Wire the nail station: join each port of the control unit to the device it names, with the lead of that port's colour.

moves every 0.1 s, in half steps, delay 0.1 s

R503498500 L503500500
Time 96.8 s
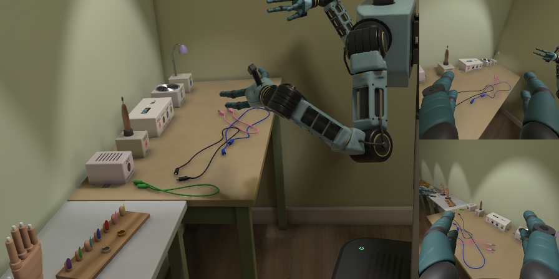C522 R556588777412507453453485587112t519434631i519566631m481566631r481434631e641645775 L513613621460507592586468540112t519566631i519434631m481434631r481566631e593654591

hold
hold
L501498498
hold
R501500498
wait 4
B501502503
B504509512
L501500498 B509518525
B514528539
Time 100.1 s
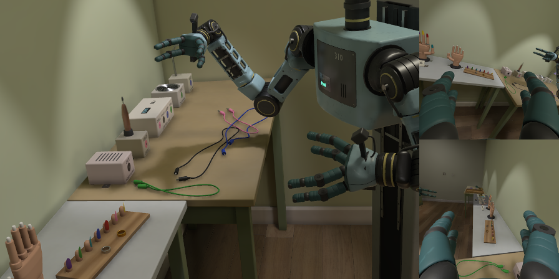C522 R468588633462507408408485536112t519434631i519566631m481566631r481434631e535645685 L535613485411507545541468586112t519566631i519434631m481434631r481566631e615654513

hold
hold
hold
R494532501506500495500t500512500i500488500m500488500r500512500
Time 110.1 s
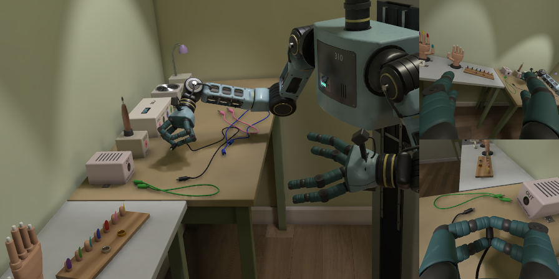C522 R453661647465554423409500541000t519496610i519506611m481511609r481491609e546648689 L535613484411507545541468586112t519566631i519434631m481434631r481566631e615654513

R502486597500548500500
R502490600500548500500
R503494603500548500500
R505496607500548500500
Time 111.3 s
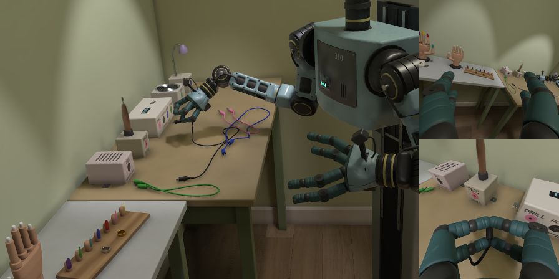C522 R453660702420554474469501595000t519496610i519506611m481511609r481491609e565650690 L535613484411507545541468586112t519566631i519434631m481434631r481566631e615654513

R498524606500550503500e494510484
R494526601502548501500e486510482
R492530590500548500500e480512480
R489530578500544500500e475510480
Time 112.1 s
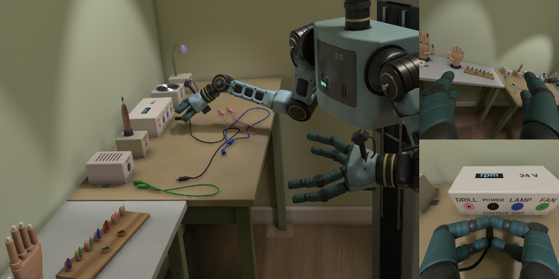C522 R450668731416553514517500599000t519496610i519506611m481511609r481491609e561652685 L535613485411507545541468586112t519566631i519434631m481434631r481566631e615654513

R496502502
hold
hold
hold
R492498504
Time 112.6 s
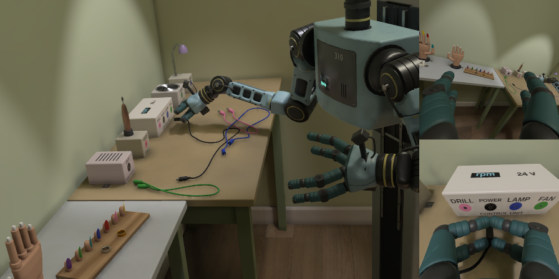C522 R449669731417553516520501598000t519496610i519506611m481511609r481491609e560653684 L535613485411507545541468586112t519566631i519434631m481434631r481566631e615654513

R484498508
R477498511
R475498511
R473500510
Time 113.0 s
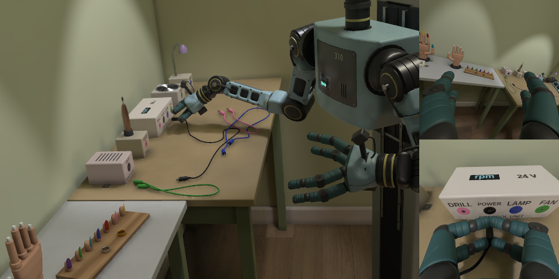C522 R446669733417553516519501598000t519496610i519506611m481511609r481491609e558652685 L535613484411507545541468586112t519566631i519434631m481434631r481566631e615654513

R474498509
R477498505
R479498505
R480498503
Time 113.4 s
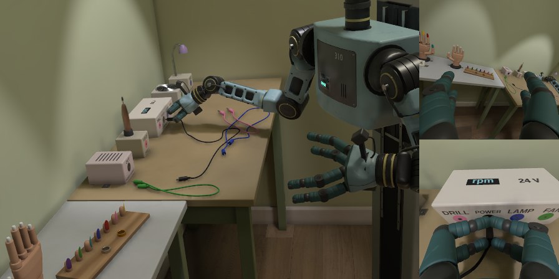C522 R442669734417553516519501598000t519496610i519506611m481511609r481491609e554650687 L535613485411507545541468586112t519566631i519434631m481434631r481566631e615654513

R480500500
R478500499502500501500r500507496
R476502503
R472504505
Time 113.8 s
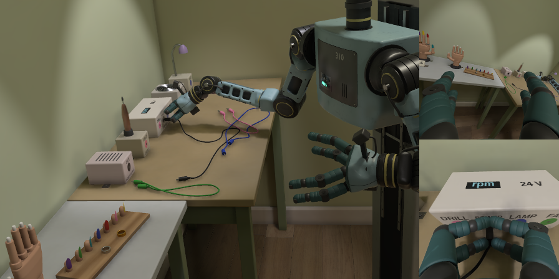C522 R439669734417553516520500598000t519496610i519506611m481511609r481491608e551649688 L536613484411507545541468586112t519566631i519434631m481434631r481566631e615654513

R472504505
R472502505
hold
R479502505
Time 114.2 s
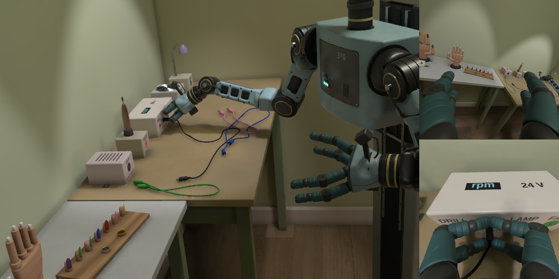C522 R438669734417553517520500598000t519496610i519506610m481510608r481491607e549649688 L536613484411507545541468585112t519566631i519434631m481434631r481566631e615654513

R488500503
R493500503
R497500500e501504496
Ri500491494
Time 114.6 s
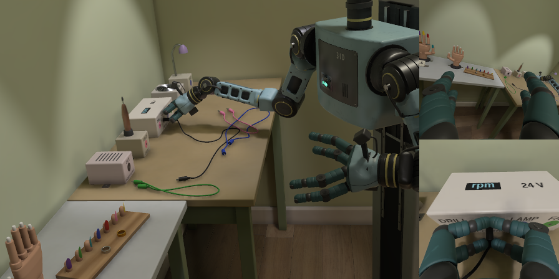C522 R438669734417553517520500598000t519496610i519506610m481510608r481491607e550649688 L536613484411507545541468586112t519566631i519434631m481434631r481566631e615654513

R496500499
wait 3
R500500500t500503497i500493495m500494497r500505498
R506500499t500493500i500503498m500502500r500496500
R511496498t500485500i500515499m500511501r500487501
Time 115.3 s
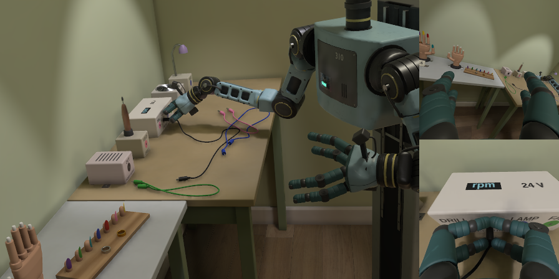C522 R438669734417553517519500598000t519496610i519507610m481511609r481491608e550649687 L535613484411507545541468586112t519566631i519434631m481434631r481566631e615654513

R517490497t500483501i500519500m500515502r500483502
R529476494t500485500m500513501r500485501
R540464492t500491500r500492500
R544458490r500497500
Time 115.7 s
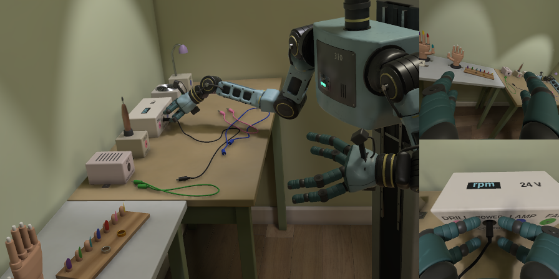C522 R440668734417553517520500598027t519479610i519522610m481523610r481477610e552650687 L535613485411507545541468586112t519566631i519434631m481434631r481566631e615654513

R542458493
R532468493
R521478498
R511488498
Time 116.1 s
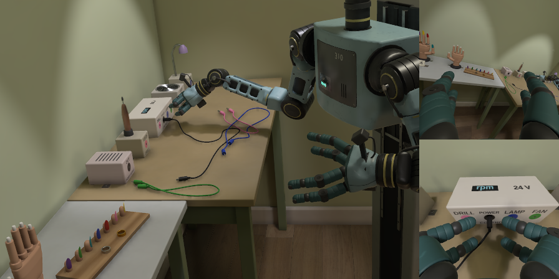C522 R447661732417553517520500598035t519474610i519526610m481526610r481475610e558651687 L535613484411507545541468586112t519566631i519434631m481434631r481566631e615654513

hold
hold
hold
B500501500
B501509500
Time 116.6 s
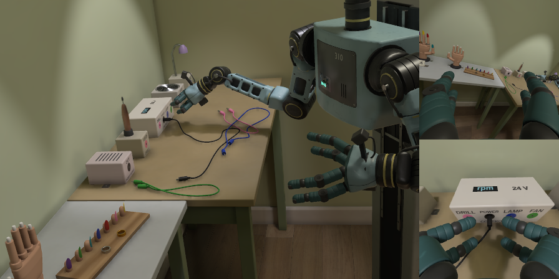C522 R448660732417553516519500598035t519474610i519526610m481526610r481475610e559651687 L535613485411507545541468586112t519566631i519434631m481434631r481566631e615654513

B501524500
B502540500
B503551500
B504556500
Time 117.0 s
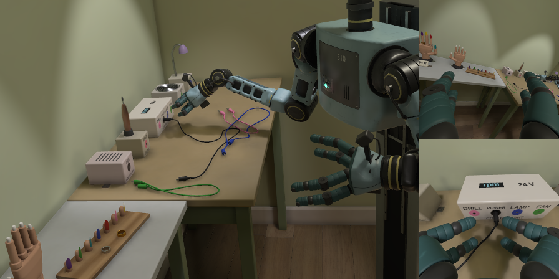C522 R450661725417553516519501598035t519474610i519526610m481526610r481475610e561651679 L537613478411508545541468586112t519566631i519434631m481434631r481566631e617654505

B504553500
B503544500
B502529500
hold
